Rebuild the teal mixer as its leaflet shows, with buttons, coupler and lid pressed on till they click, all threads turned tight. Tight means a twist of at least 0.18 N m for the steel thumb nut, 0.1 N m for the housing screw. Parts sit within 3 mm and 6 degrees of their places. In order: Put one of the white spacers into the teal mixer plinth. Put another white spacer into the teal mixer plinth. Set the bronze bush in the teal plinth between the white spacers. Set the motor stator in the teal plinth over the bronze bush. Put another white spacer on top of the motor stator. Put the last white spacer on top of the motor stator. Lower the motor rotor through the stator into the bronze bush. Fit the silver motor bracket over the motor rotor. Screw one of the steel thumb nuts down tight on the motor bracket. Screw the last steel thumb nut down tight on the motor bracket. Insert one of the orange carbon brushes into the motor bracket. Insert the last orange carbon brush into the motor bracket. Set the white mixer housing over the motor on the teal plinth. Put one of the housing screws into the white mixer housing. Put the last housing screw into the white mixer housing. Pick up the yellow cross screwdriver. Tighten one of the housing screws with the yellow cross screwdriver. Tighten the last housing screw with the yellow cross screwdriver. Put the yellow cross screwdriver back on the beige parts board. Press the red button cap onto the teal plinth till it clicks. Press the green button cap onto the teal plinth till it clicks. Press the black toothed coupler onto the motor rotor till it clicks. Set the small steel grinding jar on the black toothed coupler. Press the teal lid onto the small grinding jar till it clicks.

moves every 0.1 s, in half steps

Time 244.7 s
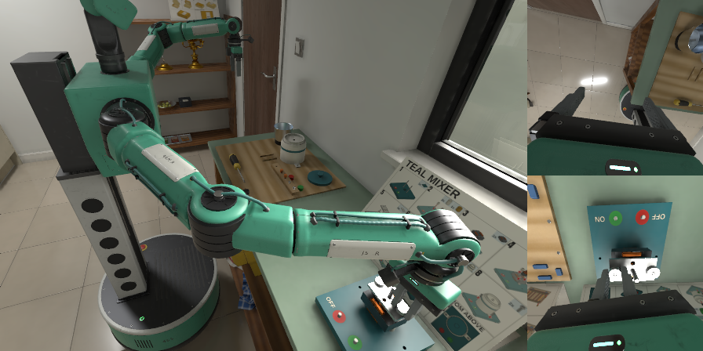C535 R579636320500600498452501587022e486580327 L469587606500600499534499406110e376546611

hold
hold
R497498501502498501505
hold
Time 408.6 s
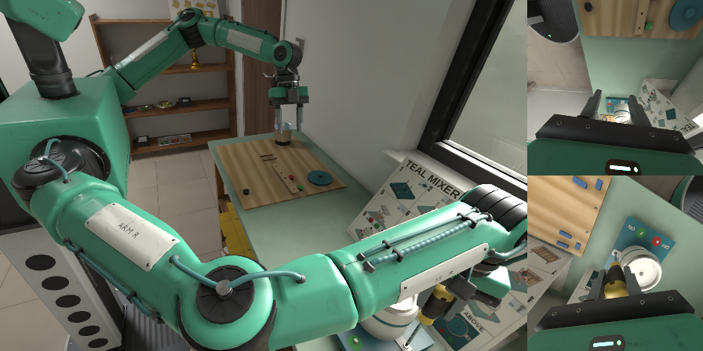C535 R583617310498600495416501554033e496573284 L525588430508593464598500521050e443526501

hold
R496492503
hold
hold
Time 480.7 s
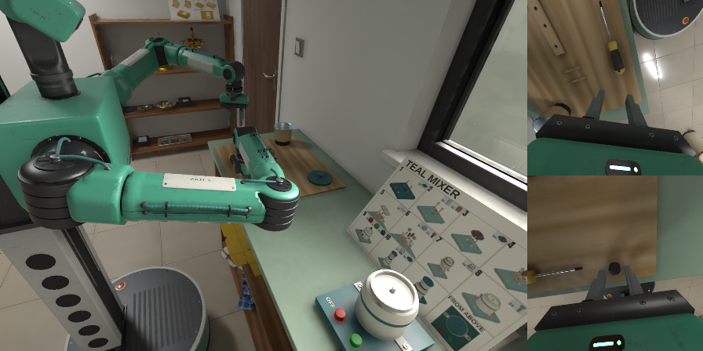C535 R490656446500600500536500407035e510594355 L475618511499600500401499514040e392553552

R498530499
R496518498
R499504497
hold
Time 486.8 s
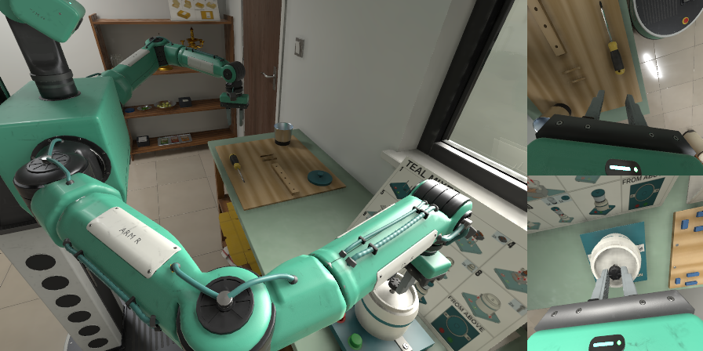C535 R576626328499600500535500406023e495576283 L475618511499600500401499514040e392553552

R501504498
R498506499
R498508499
R498510499
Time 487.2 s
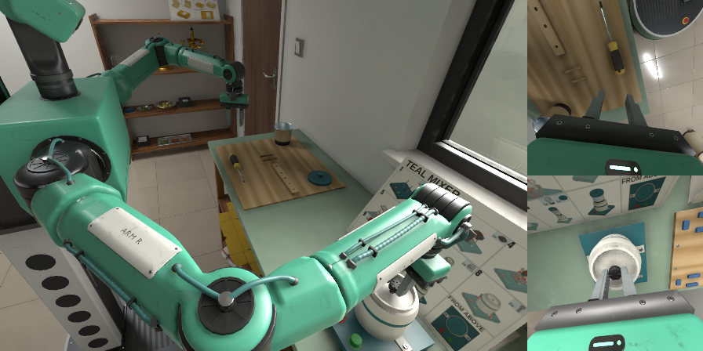C535 R576628328499600500535500406023e495577283 L475618511499600500401499514040e392553552

R496510500
hold
R497500501
hold
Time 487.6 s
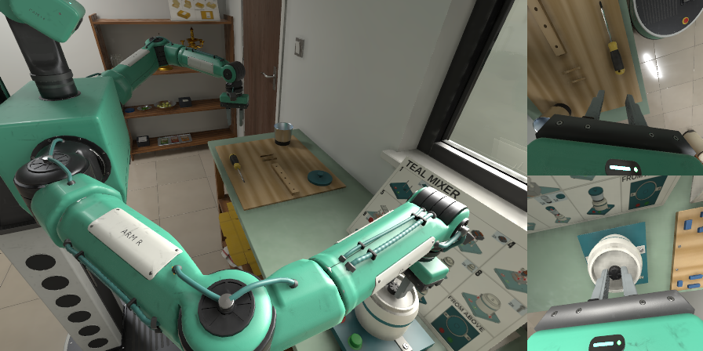C535 R576630328499600500535500406023e495578283 L475618511499600500401499514040e392553552

hold
R498504499
R498512499
R498518499
R498526499500500500500
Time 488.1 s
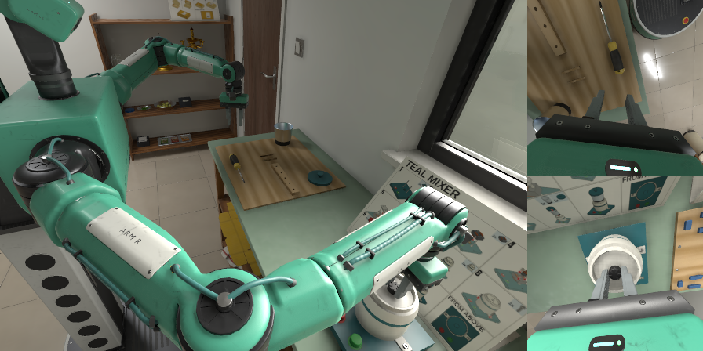C535 R576630328500600500535499406023e495578283 L475618511500600500401500514040e392553552

R498532499
R499538497
hold
R497538496
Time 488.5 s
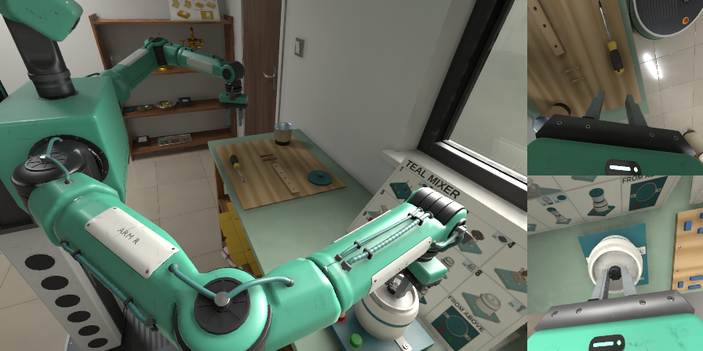C535 R576630328501600500535499406023e495578283 L475618511500600500401500514040e393553552

hold
hold
R497518496
R497500496498500504510
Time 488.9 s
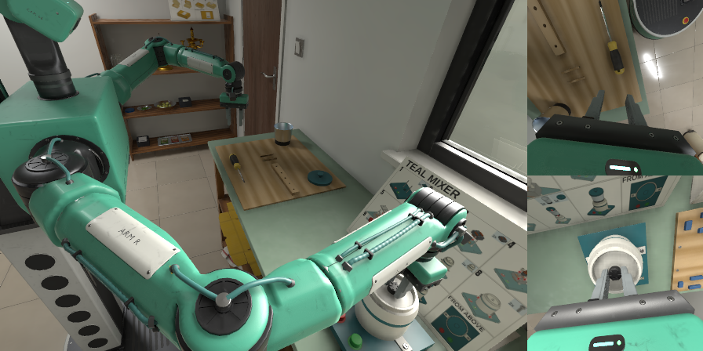C535 R576630328500600499535499406023e495578283 L475618511499600500401499514040e393554552

R498498499
R496498498
hold
hold
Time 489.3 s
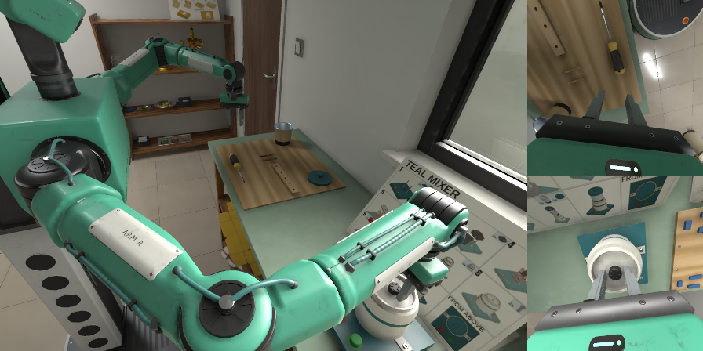C535 R576630328500600499535499406033e495578283 L475618511499600500401499514040e392553552

hold
R497496501
R497488501
R497480501
R497478501
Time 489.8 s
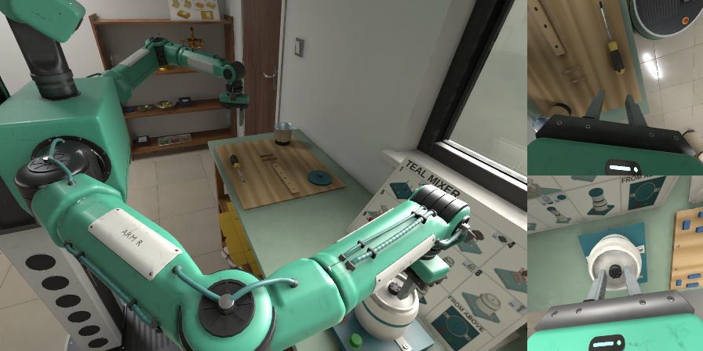C535 R576628328500600499535499406033e495578283 L476618511499600500401499514040e392553552

R497482501
R498490499
hold
hold
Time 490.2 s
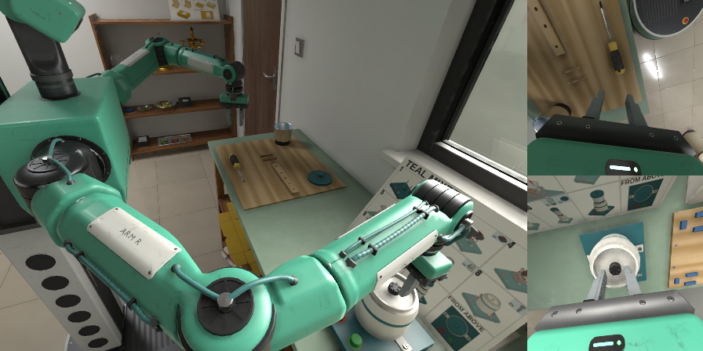C535 R576626328500600499535499406033e495577283 L475618511499600500401499514040e392553552

R497496501501500498475
hold
R497498501500500500500
hold
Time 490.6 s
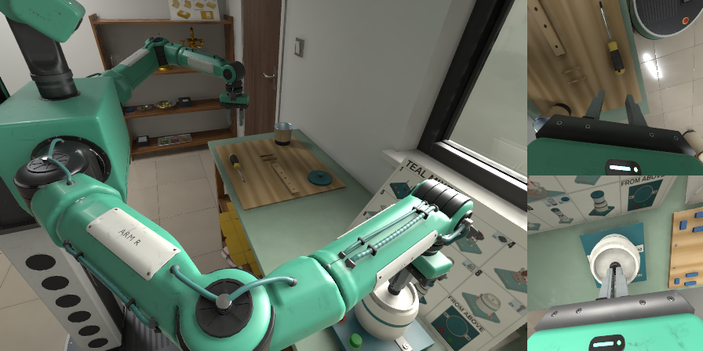C535 R576626328500600499535499406005e495577283 L475618511499600500401499514040e392553552

hold
hold
R498504499
R498512499e503498504
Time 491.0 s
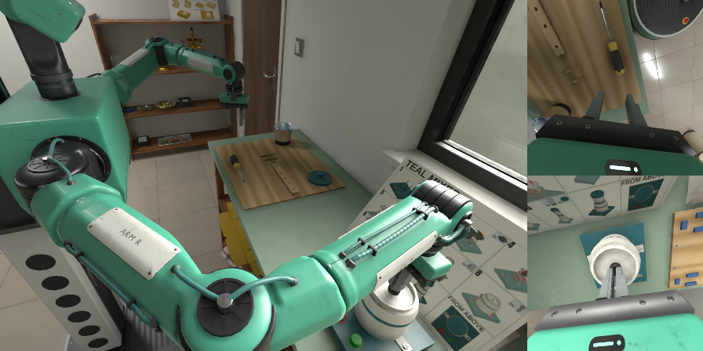C535 R576627328500600499535499406005e495577283 L475618511499600500401499514040e392553552

R498516499
R496520498
R498526499
R499534497
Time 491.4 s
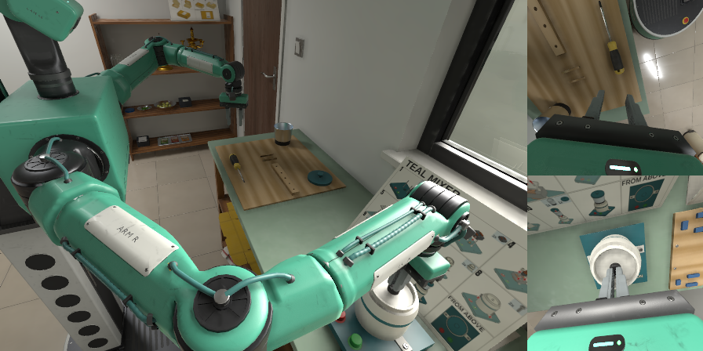C535 R576627328501600500535499406005e495577283 L475618511500600500401500514040e392553552

R499540497
R499546497
R499546497
hold
hold
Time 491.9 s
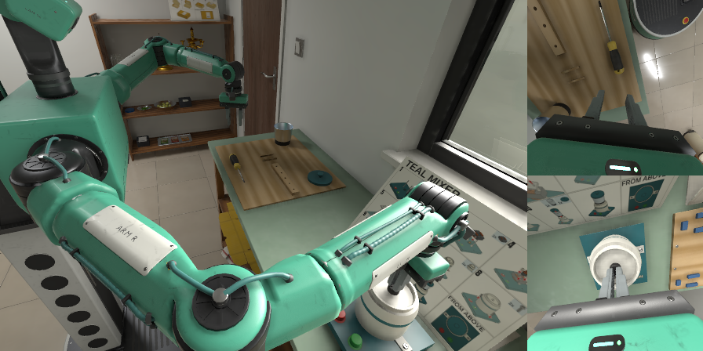C535 R576627328502600499535499406005e495577283 L475618511500600500401500514040e393553552

R497520496
R497496496501500503527
R499492497
hold
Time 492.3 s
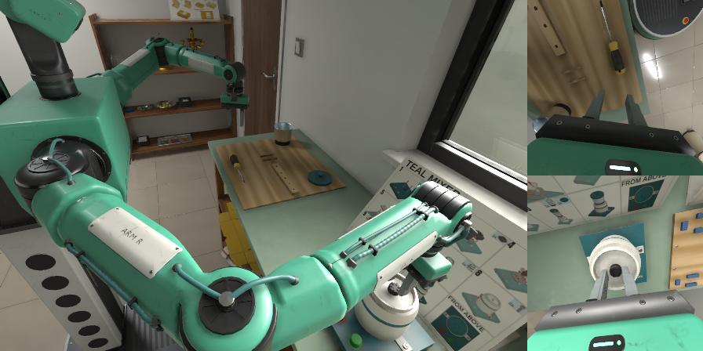C535 R577627328500600499535499406032e495577283 L476619511499600500401499514040e393553552

hold
hold
R497506501
R497516501
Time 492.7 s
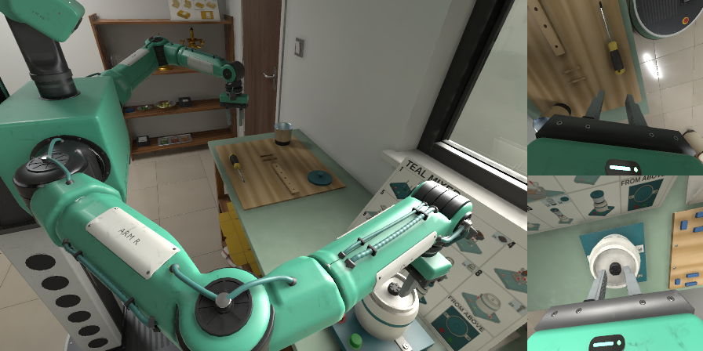C535 R576627328500600500535500406032e495577282 L475618511499600500401499514040e392553552

R498518499
R498514499
R497506501
R497500501
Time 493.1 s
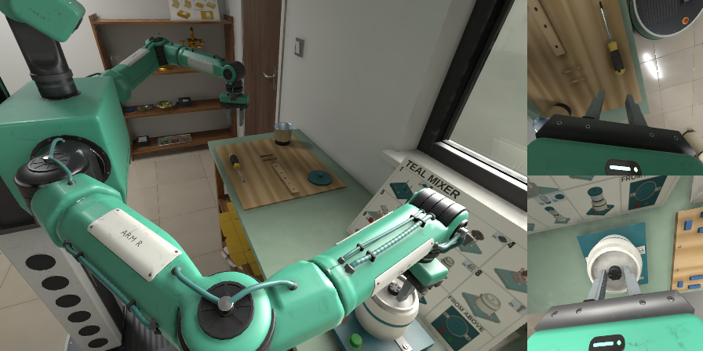C535 R576631328500600500535500406032e495578282 L475618511499600500401499514040e392553552

R497498501500500500483
hold
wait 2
R498498499500500500492
hold
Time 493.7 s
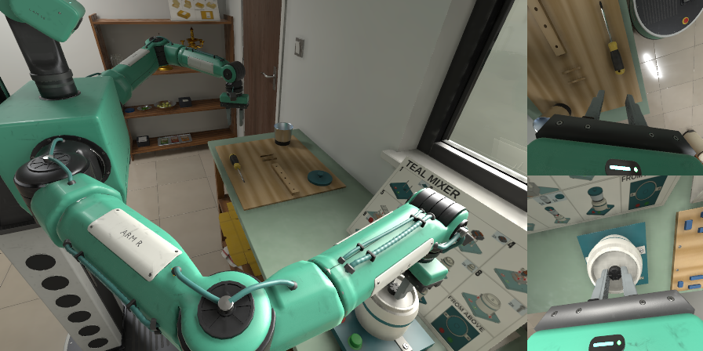C535 R576631328500600500535500406023e495578282 L475618511499600500401499514040e392553552

R497498501
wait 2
R498494499
R498492499
R497492501
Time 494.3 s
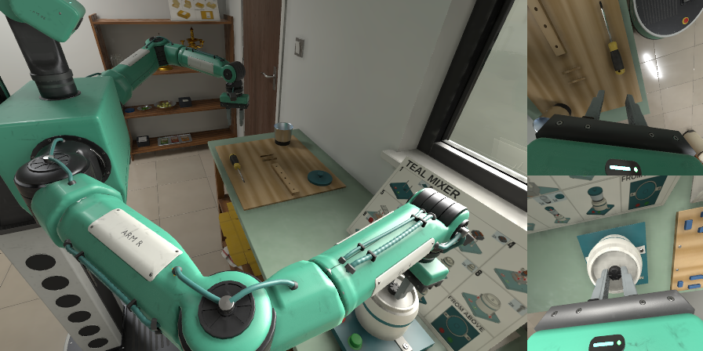C535 R576630328500600500535500406023e495578282 L476618511499600500401499514040e392553552

hold
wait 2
R497498501
R497502501
hold
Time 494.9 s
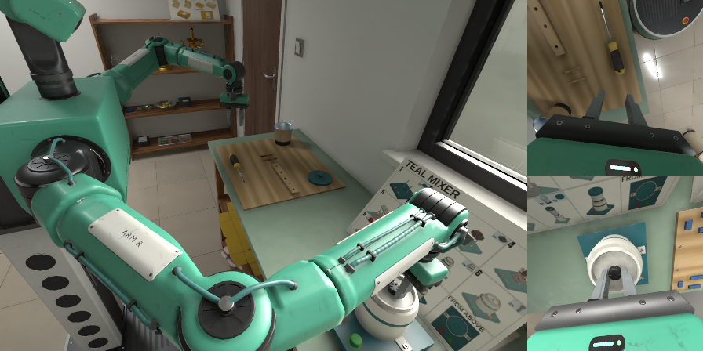C535 R576631328500600500535500406023e495578282 L476618511499600500401499514040e392553552

hold
R498498499500500500510
hold
hold
